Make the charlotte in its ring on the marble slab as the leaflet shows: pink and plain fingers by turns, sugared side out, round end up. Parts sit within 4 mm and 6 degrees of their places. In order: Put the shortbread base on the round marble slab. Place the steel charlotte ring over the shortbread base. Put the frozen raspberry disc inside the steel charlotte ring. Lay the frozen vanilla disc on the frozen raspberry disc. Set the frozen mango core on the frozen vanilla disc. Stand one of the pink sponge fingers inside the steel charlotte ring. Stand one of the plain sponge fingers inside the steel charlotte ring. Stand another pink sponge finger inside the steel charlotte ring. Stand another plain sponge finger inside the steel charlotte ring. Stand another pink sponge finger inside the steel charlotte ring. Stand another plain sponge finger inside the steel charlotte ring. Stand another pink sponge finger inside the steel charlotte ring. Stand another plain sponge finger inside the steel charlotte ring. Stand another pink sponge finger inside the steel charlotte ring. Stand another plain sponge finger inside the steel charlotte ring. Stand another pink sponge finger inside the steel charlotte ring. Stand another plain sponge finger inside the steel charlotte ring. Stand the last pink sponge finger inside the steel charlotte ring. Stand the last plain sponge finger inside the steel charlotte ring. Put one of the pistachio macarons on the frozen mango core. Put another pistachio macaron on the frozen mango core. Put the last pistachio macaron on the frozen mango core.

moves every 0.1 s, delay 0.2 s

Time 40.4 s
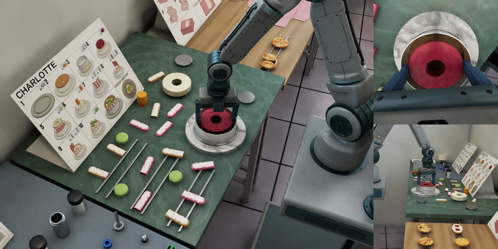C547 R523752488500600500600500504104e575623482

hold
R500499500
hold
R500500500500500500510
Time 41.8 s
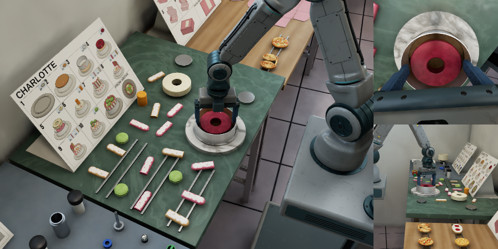C547 R523750488500600500600500504107e575623481

R485489524500506500503
R476499538500510499500
R470504548500512500500
R466507554500514500500
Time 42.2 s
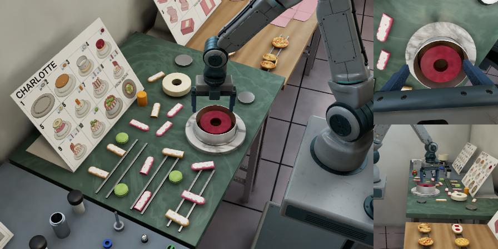C547 R519743494500600501600500499110e579621480

R465509557500514500500
R464510557500514500500
R465511555501514500500
R468511550501513500500
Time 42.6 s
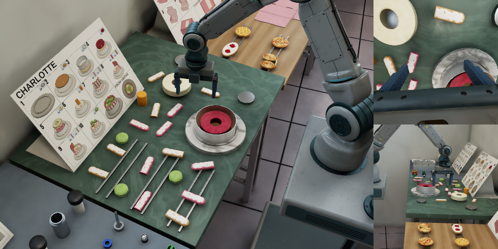C547 R506746516501600500598499480110e571630492

R472511543501511500500
R479510533500508501500
R486509522500505501500
R493505511
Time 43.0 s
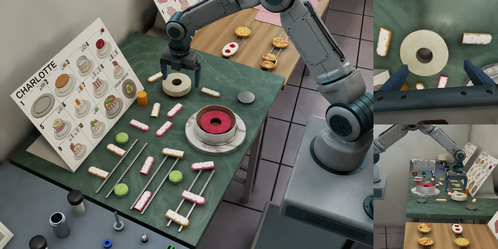C547 R495750534502600500593499464110e561644502

R497502503501501500500
hold
hold
R500506500
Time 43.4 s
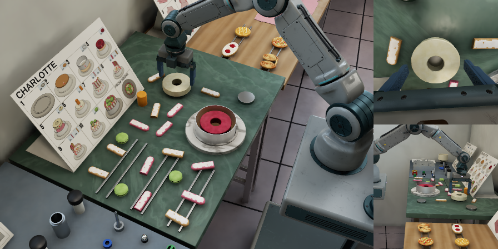C547 R491752540501600501592499460110e558649505

R500512500
R500514500
R500510500
R500505500
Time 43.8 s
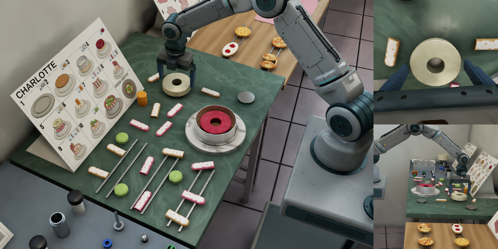C547 R492755540501600501592499460110e557650505

hold
hold
R500500500500500500491
hold
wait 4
